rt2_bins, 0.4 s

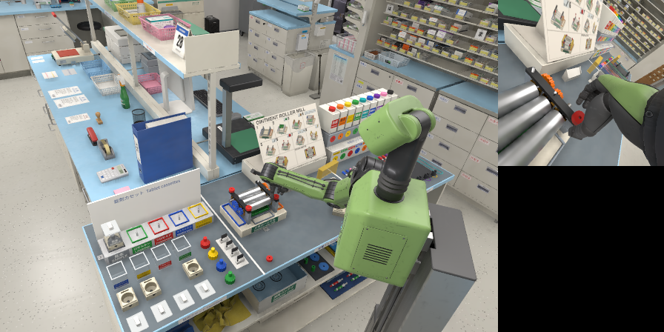R 406 -537 139, -1 -1 -100, -34 -94 2, 48, tips 16 10 125, 24 72 125, 6 73 125, -10 41 66. Base. Camera 186 725 1209, 22 -78 -58, -95 -31 5

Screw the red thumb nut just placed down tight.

0 132 137 128 133 135 154 159 128 130 127 128 128 128 128 128 128 128 128 128 128 128 128
